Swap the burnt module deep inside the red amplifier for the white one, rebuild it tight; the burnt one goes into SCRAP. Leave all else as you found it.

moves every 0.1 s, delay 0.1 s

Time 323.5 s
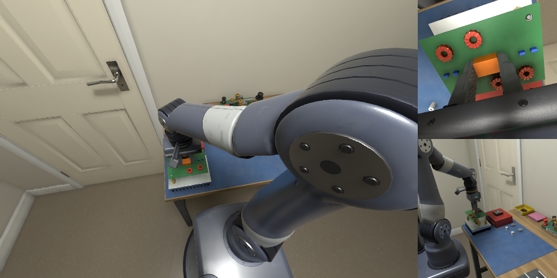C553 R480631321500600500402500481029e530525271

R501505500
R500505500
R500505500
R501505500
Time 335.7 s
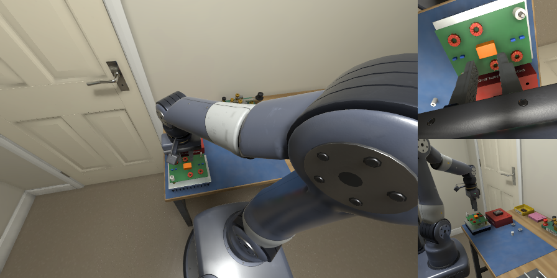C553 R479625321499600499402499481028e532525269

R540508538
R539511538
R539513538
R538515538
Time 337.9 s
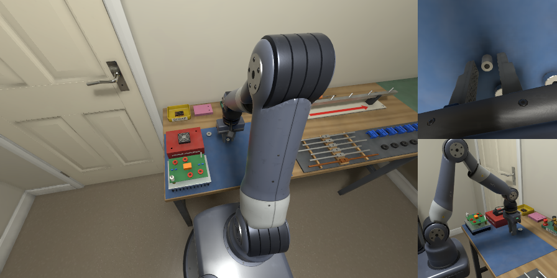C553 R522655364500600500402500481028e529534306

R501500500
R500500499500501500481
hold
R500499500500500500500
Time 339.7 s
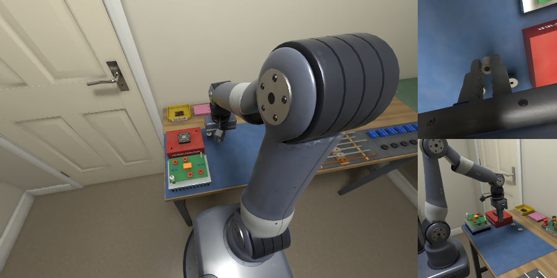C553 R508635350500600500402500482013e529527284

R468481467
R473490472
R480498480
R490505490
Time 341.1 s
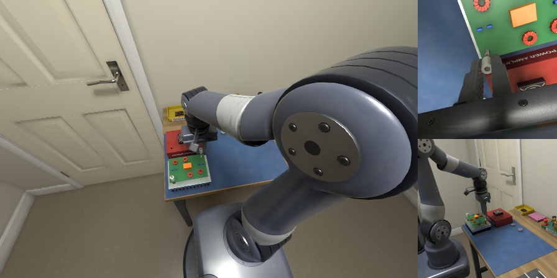C553 R492630333500600500402500482013e530525273

R500506500
R500506500
R501505500
R501505500
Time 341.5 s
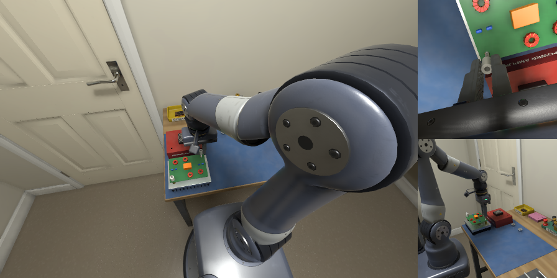C553 R492633333500600500402500482013e529525274

R501506499
R501506499
R500505500
R500505500
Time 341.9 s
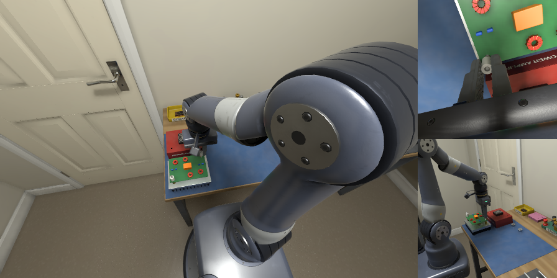C553 R492635333500600500402500482013e529525275

R501505500
R501505500
R501506500
R500506500
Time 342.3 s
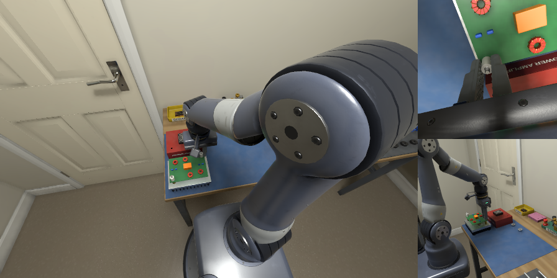C553 R492637333500600500402500482013e528526277

R500505500
R501500500
hold
hold
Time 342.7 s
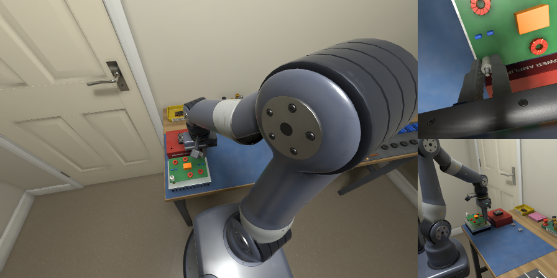C553 R492639333500600500402500482013e527526278

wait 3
R500500499500500500510
R500500499500500500508
hold
hold
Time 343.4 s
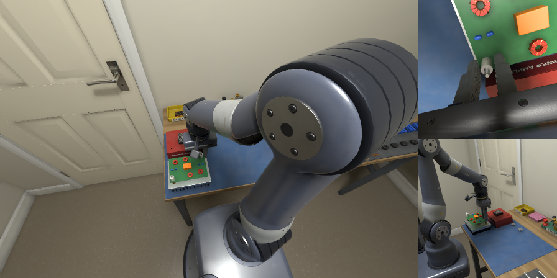C553 R492639333500600500402500482021e527526277

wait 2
R501488500
R500477501
R499474502
R496478506500500500540
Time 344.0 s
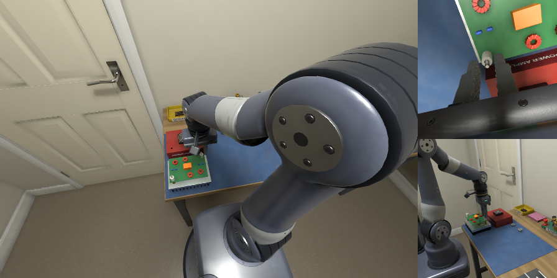C553 R492632333500600500402500482021e529525275

R487488517500500500540
R478498528500500500540
R473506536
R472511538
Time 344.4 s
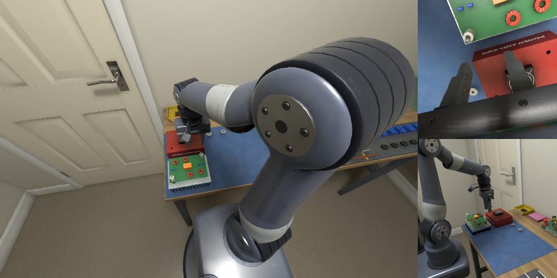C553 R485629342500600500402500482048e526526279

R473515536
R476516531
R484515521
R491512512
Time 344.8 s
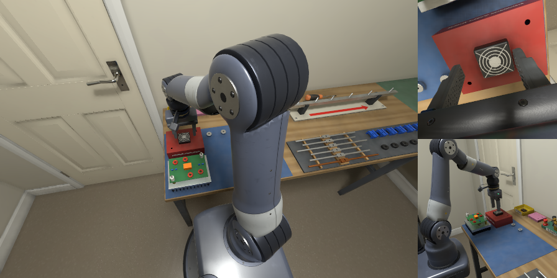C553 R474635356500600499402500482066e516531295

R497507505
hold
hold
R501499499
hold
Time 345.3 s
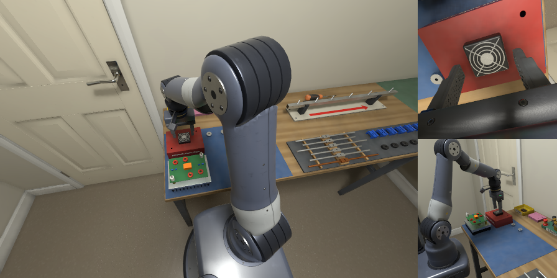C553 R472638358500600500402500482066e513533299

hold
R501499499
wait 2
R501506499
R501512499
R501514499
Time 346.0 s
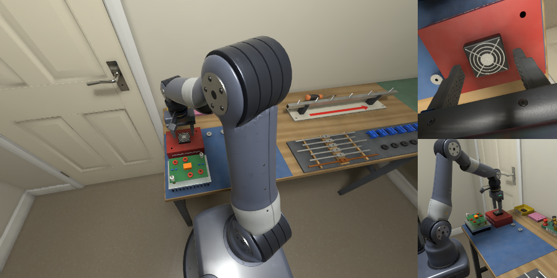C553 R472639358500600500402500482066e513533299

R500511499
R500506500
R501502500
hold
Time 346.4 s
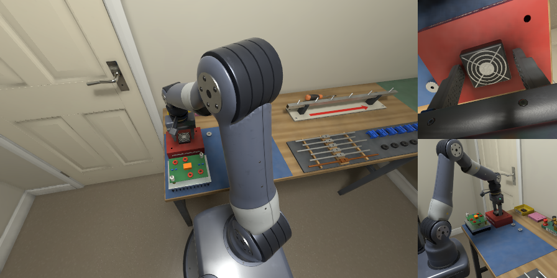C553 R472644358500600500402500482066e511535301

hold
R501500499500499500476
hold
hold
R500499500
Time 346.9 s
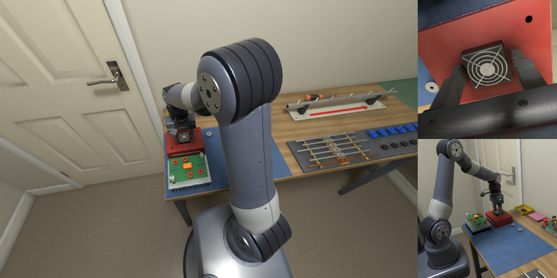C553 R472644358500600500402500481057e511535301

hold
hold
hold
hold
R501487499
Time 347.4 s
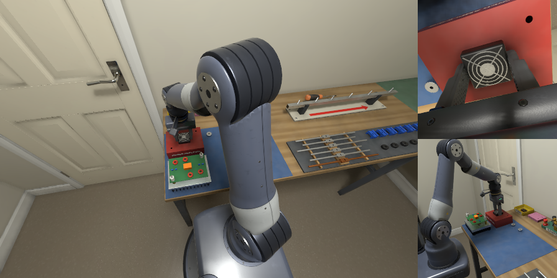C553 R472644358500600500402500481051e511535301

R501473499
R502459495
R503452490
R505452481501501500500
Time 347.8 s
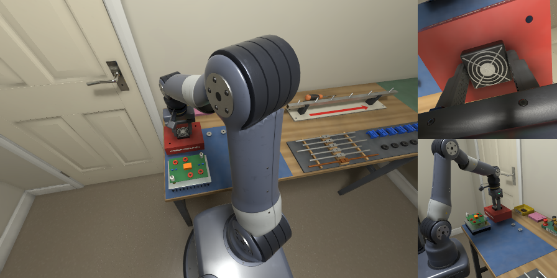C553 R473631356500600500402500481051e514532296

R507458472
R508466462
R509475455
R510486451
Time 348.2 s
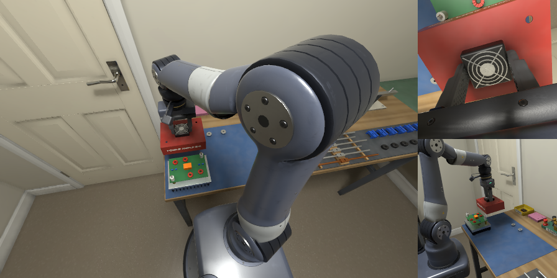C553 R475615343500600501402500482051e523527281

R511495451
R510504457
R507512467
R504521481
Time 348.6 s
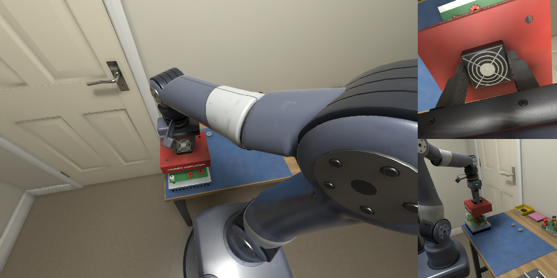C553 R479614324500600501402500481051e534525267

R502527493
R501528499
R500524500
R500516500
